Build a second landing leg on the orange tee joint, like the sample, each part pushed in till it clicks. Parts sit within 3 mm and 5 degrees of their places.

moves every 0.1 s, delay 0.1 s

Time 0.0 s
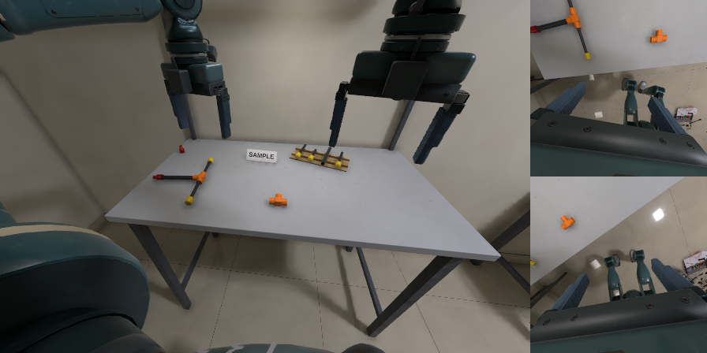C536 R542534315500600500590500456110e588492257 L466540349499600500589500455110e408494303

hold
B504503506
B514510520
B525519537
B533525550
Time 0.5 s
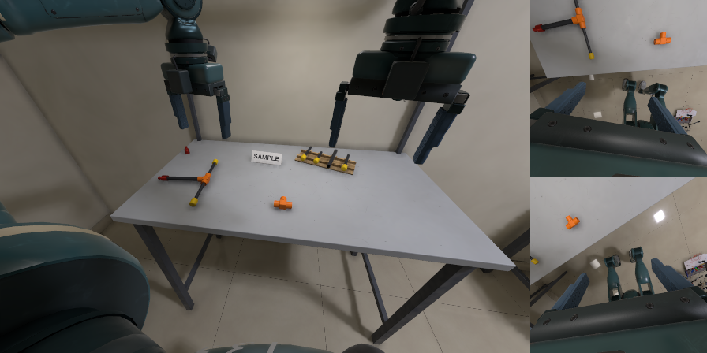C535 R542533315500600501590501456110e588492257 L466540349499600500589501455110e407494304

B536528555
B534526551
B526519538
B514510520
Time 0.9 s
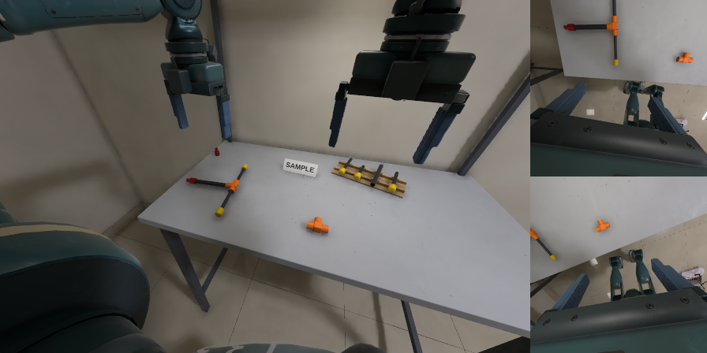C536 R542534315500600500590500456110e588492256 L466540349500600499589500455110e408494302

hold
hold
hold
hold
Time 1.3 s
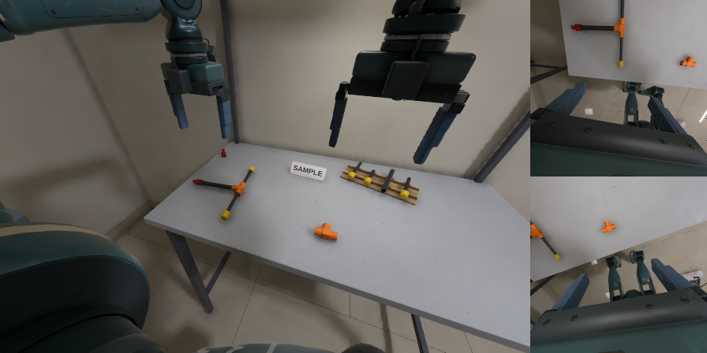C535 R542534315500600500590500456110e588492257 L466540349499600500589500455110e408495304

hold
hold
R500500500500500500460
R500503501500500500460
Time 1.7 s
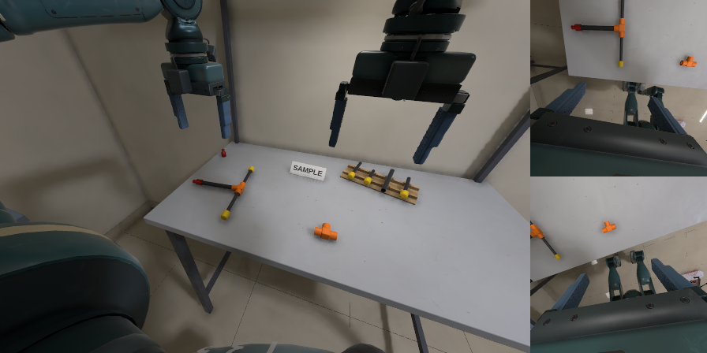C536 R542534315500600500590500456106e588492257 L466540349499600500589500455110e408494303

R501507502500501500460
R503518504500505500460
R504531507500510500460
R504540510500519501468
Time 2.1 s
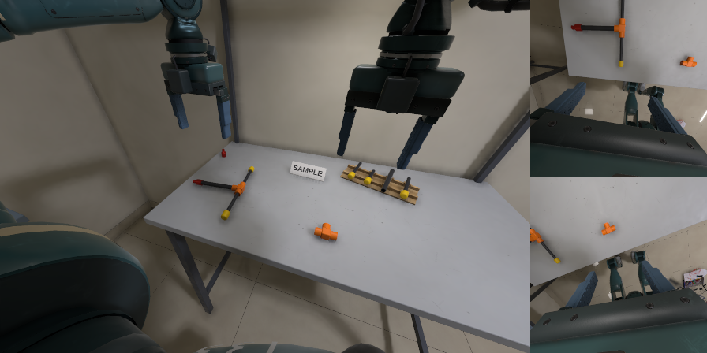C536 R543539317500600500587500451074e589493258 L466540349499600500589500455110e408494303

R505544512500528501500e503510506
R506545512500532501500e501509506
R506543511500534501500e501510508
R506542512500536501500e500510509
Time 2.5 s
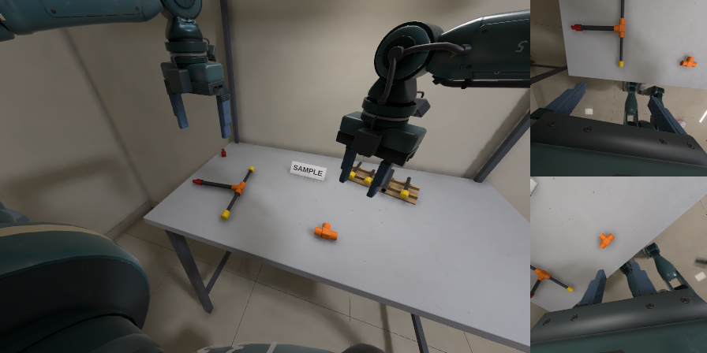C536 R546561322498600500554501416047e590499262 L466540349499600500589500455110e408494303

R506540512500537501500e498510509
R506538513500537501500e497511509
R505537513500537502500e495512511
R505538513500536502500
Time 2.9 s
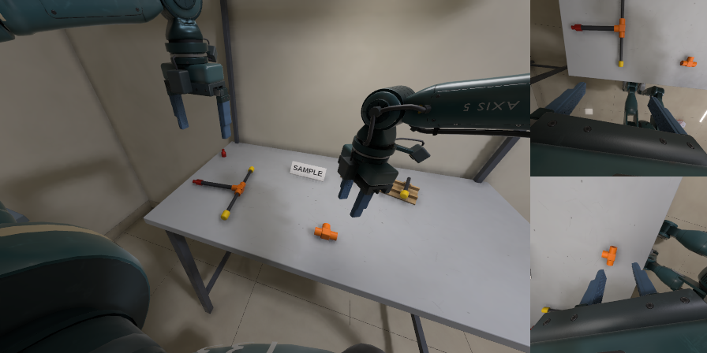C536 R548578328496600501500501400047e589504266 L466540349499600500589500455110e408494303

R504539511500532501500
R501537507500521501500
R499533503500509500500
R500522501
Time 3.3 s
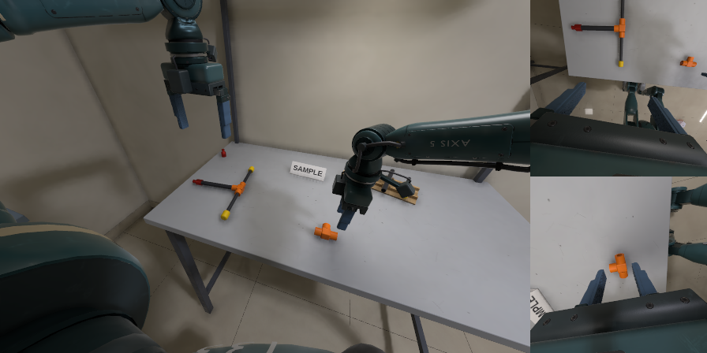C536 R549595331496600501467500406047e587511271 L466540349499600500589500455110e408494303

R500510500500500500500
R500503500
hold
hold
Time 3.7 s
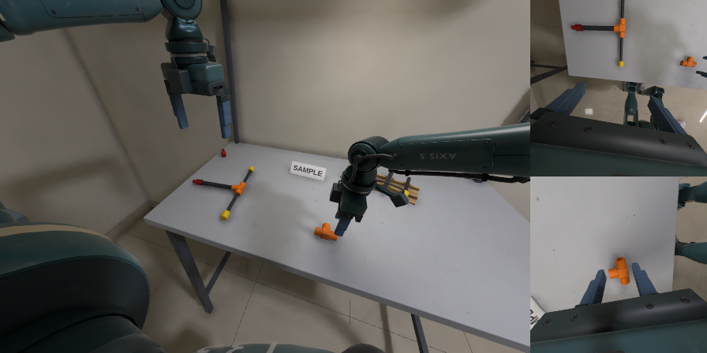C536 R549598331496600501467500406047e587513272 L466540349499600500589500455110e408494303

hold
R500501499
R500505499
R500513498
R499521498
R499524499e496509505
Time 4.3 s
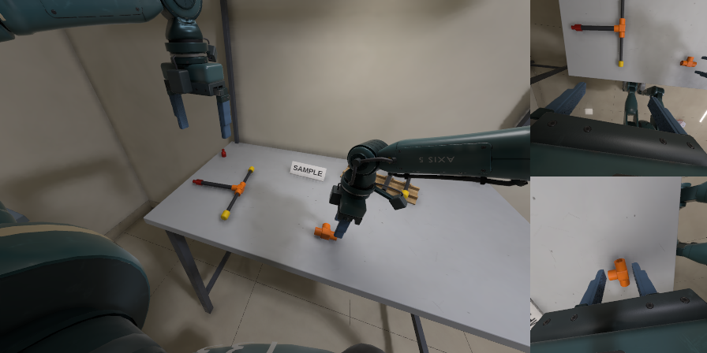C536 R549602331495600501467500406047e587515273 L466540349499600500589500455110e408494303

R499522500500500500460
R500514500500500500460
R500507500500500500460
R500502500500500500463
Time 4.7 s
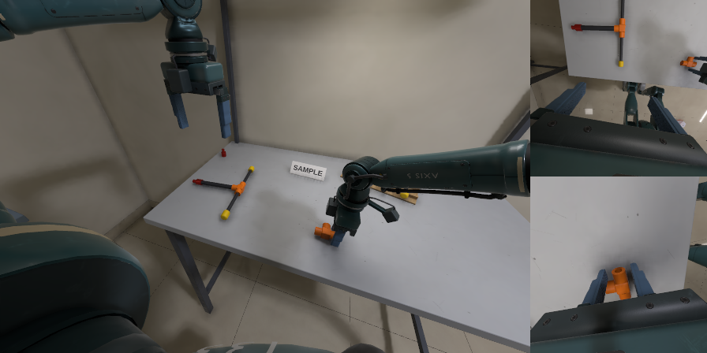C536 R549609331496600501467500406032e586518275 L466540349499600500589500455110e408494303

hold
hold
R500500500
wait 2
R500497500
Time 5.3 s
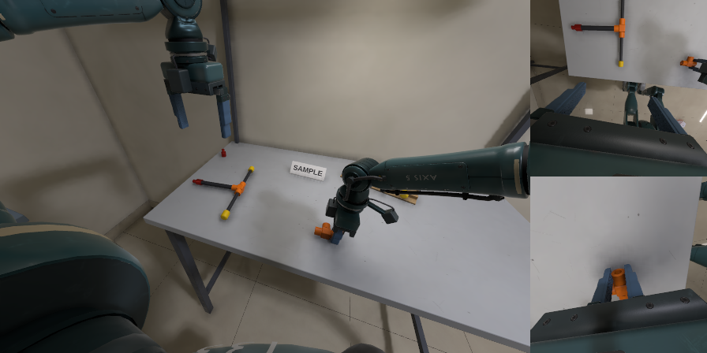C536 R549610331496600501467500406022e586518275 L466540349499600500589500455110e408494303

R500493500
R499482500501497501500
R498471500503493503500
R494466498506483507500
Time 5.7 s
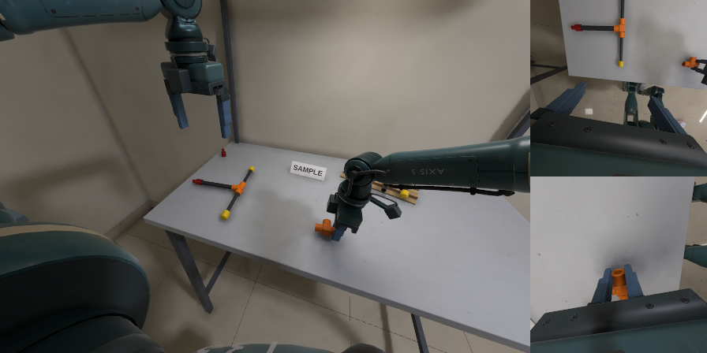C536 R549602331494600503472501404022e588515272 L466540349499600500589500455110e408494303

R489468496509473511500
R484473493513468512500
R480478491515467511500
R477482489517467510500e524505483
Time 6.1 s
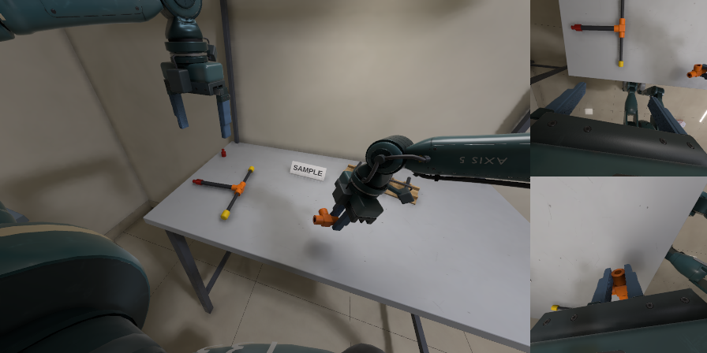C536 R542590328474595514515519403022e600514264 L466540349499600500589500455110e408494303

R477484488519467510500
R477484488521468509500
R478483489523470508500
R480482490526471507500
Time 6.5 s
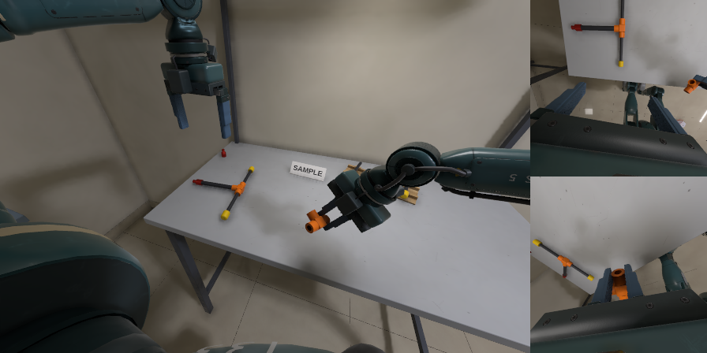C536 R532582323452584525553551432022e610520257 L466540349499600500589500455110e408494303

R482481490527472506500
R483480491528473504500
R483480492530475503500e513517488
R483478492531478503500e511517489
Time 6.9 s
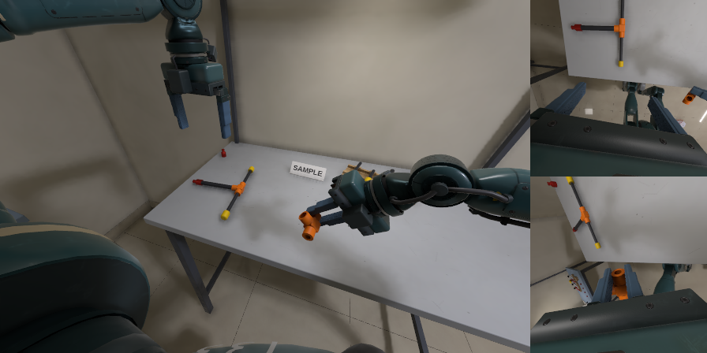C536 R524574318434567535566573485022e617528251 L466540349499600500589500455110e408494303

R484477491530480503500e509516490
R486477491524485502500e507510492
R487479492517490501500
R491486495509495500500
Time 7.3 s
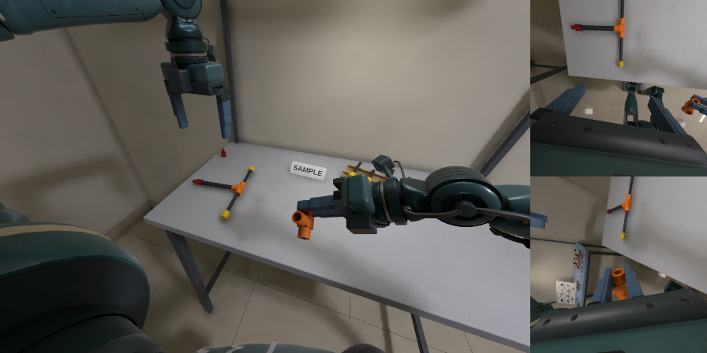C536 R517564315424550540563573528022e620532248 L466540349499600500589500455110e408494303

R495494498
hold
hold
hold
B501499497
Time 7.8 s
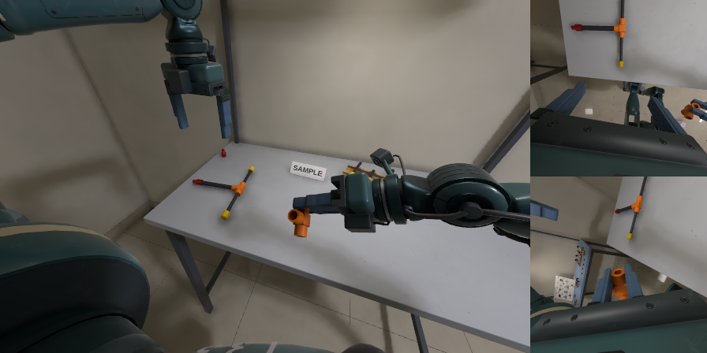C536 R516562314423549541562572531022e619532248 L466540349499600500589500455110e408494303

B505498489
R501500500 B512495477
B519493464
B525490453
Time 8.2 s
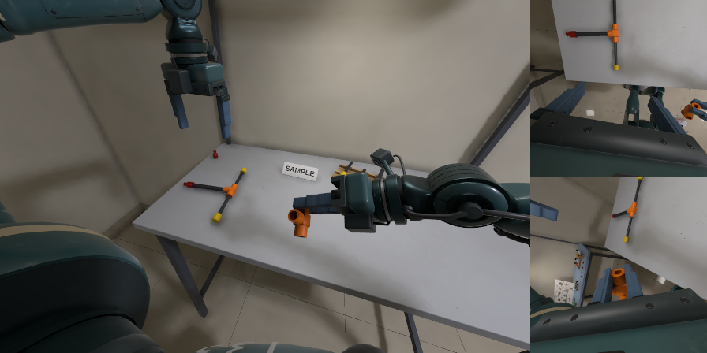C535 R516562314423550541563572531022e620532248 L466540349499600500589500455110e408495303

R501500500 B529488444
B533486437
B536485431
B538484427
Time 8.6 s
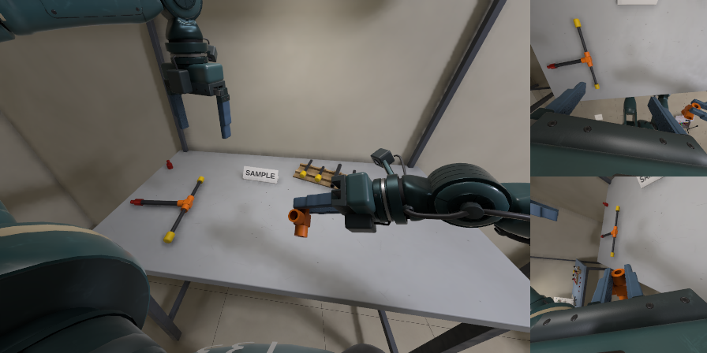C536 R516562314423550541563572530022e620532248 L466540349499600500589500455110e408494303

B538483425
B538483425
B538483427
B536484431
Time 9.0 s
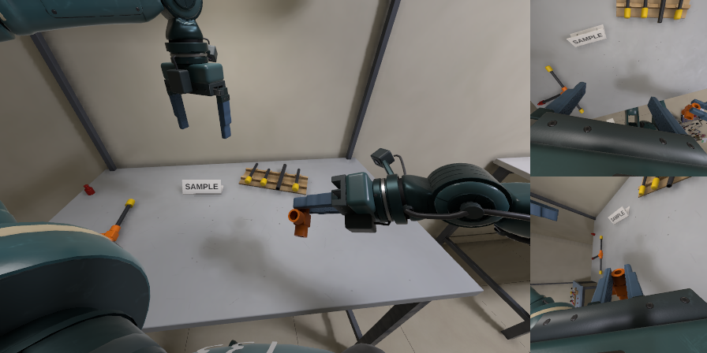C536 R516562314423549541562572530022e619532248 L466540349499600499589501455110e408494303

B532486437
B528488445
B523491455
B518493465
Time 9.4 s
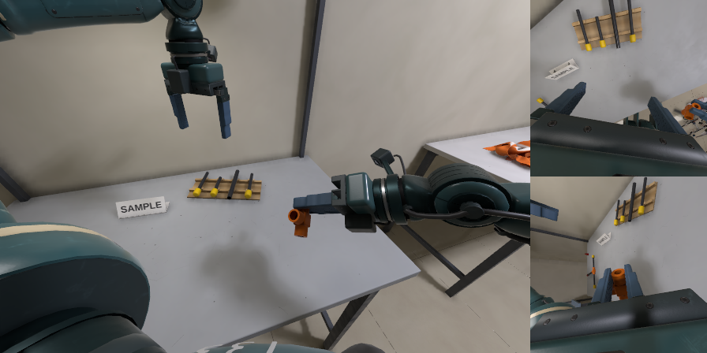C536 R516562314423549541562572530022e619532248 L466540349499600499589501455110e408494303

B512495477
B506498489
hold
hold
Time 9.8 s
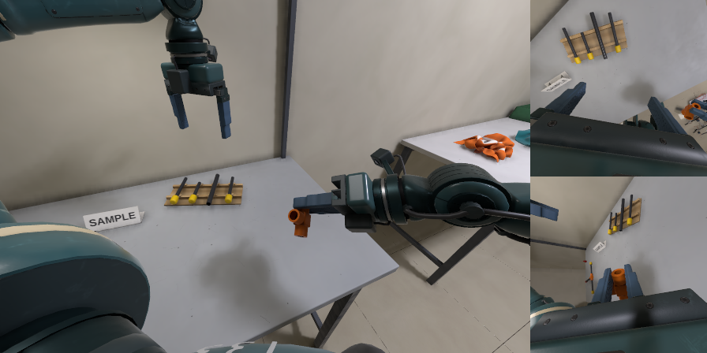C536 R516562314423549541562572531022e619532248 L466540349499600499589501455110e408494303

hold
hold
hold
hold
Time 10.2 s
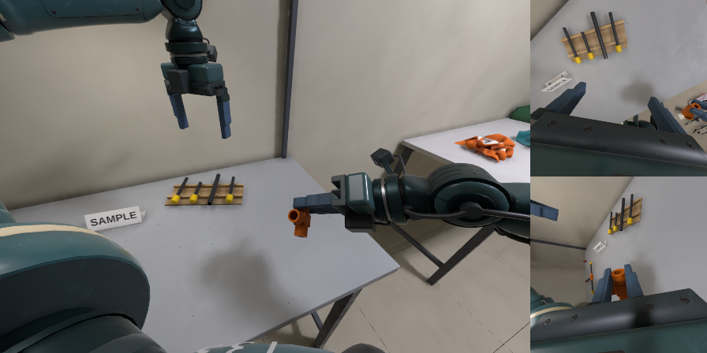C536 R516562314423550541562572531022e619532248 L466540349499600500589500455110e408494303

L500502501500500500460
L501506503500502500460
L502516507501508500460
L502526511502515500460
L501530512503526500460
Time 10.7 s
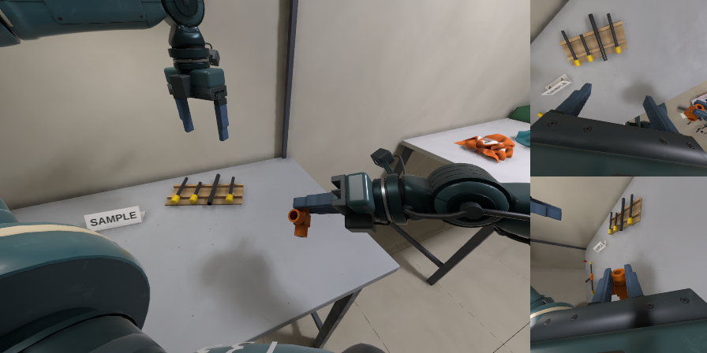C536 R516562314423550541562572531022e619532248 L467545351499600501585501448083e408497306

L499531511504535500460
L498531509505539501463
L496531507506540501500
L495531506506540502500
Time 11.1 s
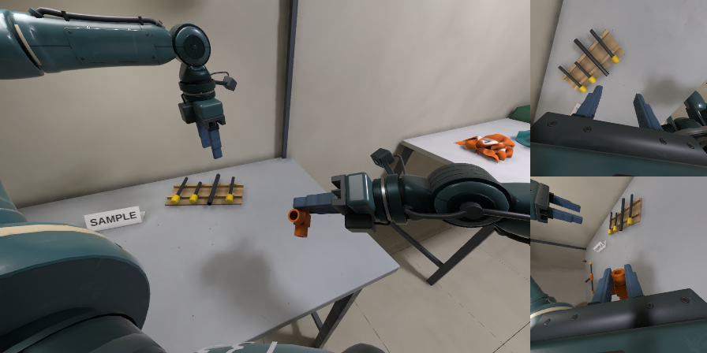C536 R516562314423550541562572530022e619532248 L466559356500600507547506412047e404505309

L495530506506540503500
L496528507506540504500
L497526507506541505500
L499524509506541506500
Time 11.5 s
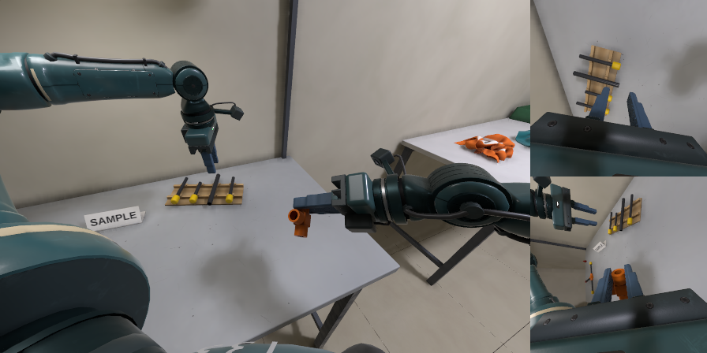C536 R516562314423550541562572530022e619532248 L464570358502599513495514401033e401511309

L502521511506540507500
L506517513507540507500
L509514515507540508500e506504508
L512512518507540509500
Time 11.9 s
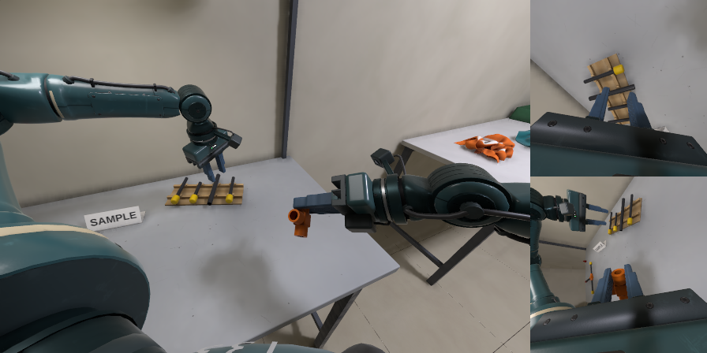C536 R516562314423550541563572530022e619532248 L466581364504598522431518430033e402515313

L514511519507540509500
L514512519507539509500
L514515519507536509500
L511521516505525507500
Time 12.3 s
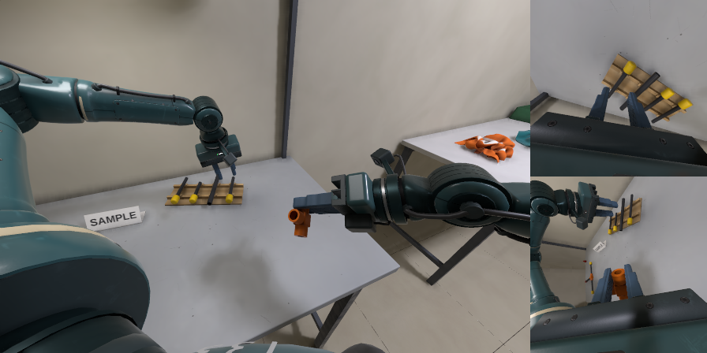C536 R516562314423550541563572531022e619531248 L472586372505596529402511483033e409514318

L506525512503513504500
L502518506
L501508502
L500503500500500500500
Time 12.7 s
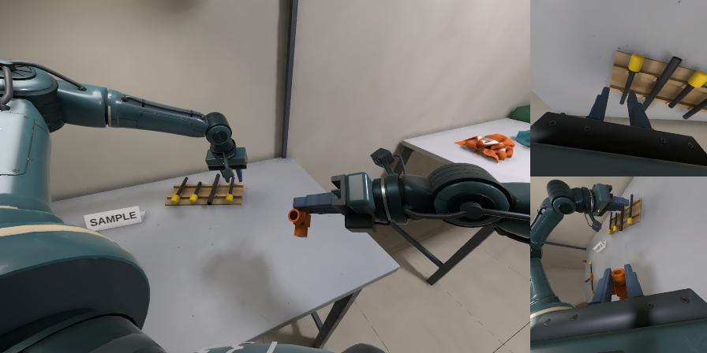C536 R516562314423550541563572531022e619531248 L474595376506595531400506501033e412515321

hold
hold
hold
L498501500
L496504499
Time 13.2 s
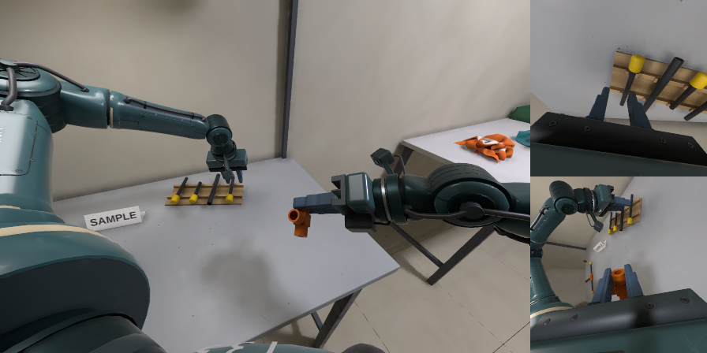C536 R516562314423550541562572531022e619532248 L474595376506595531400506501033e412516321

L490512499500498500500
L486521500500497500500
L491526504e503505504
L497526507500499500467e510502507
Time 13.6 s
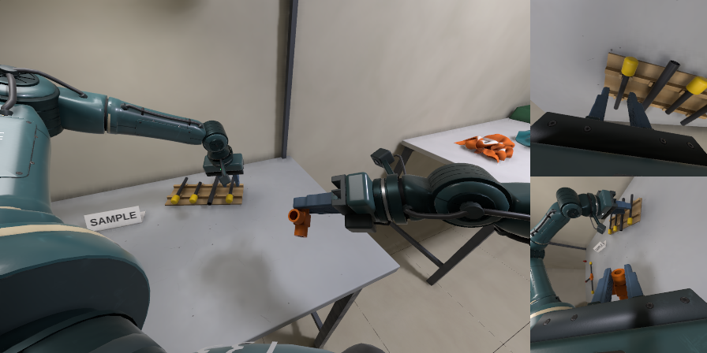C536 R516562314423550541562572531022e619532248 L470602376505595531400506498033e411518322

L500518505e509502506
L501508503e504501503
L500502501
hold
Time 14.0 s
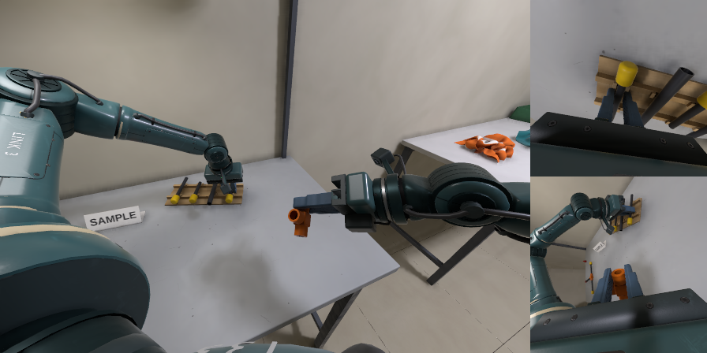C536 R516562314423550541562572531022e619531248 L470608378505595531400506498012e414519323

hold
hold
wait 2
L500498500
L500493500
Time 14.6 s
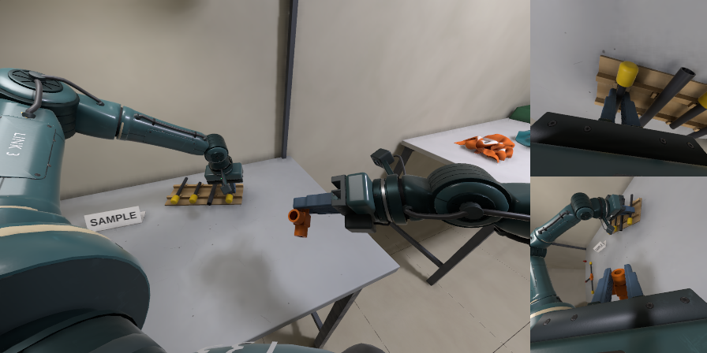C536 R516562314423550541562572530022e619532248 L470608378505595531400506498010e414519323

L501481500
L502468499500500499500
L505455495499496497500
L510449491498490495500
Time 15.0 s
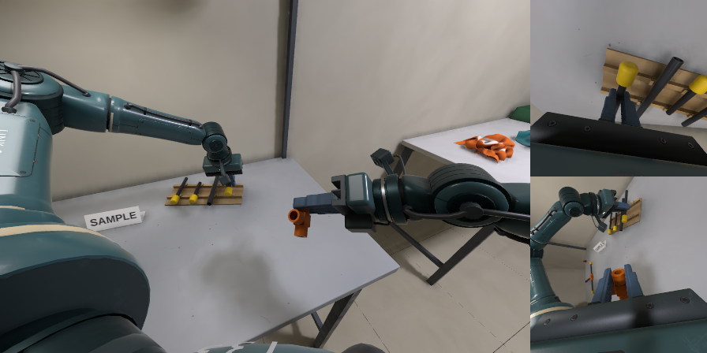C536 R516562314423550541562572531022e619532248 L471595377506595531400508495010e411515320

L516453488496481490500
L519463486493473485500
L521469485492469482500
L521473484491467482500
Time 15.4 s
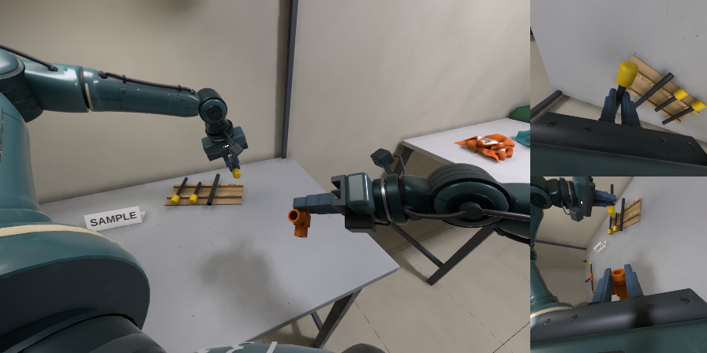C536 R516562314423550541562572530022e619532248 L479577371515595527413525458010e409509316

L522476484489467482500
L524478484487468483500
L525479484487468484500
L525480483486467485500
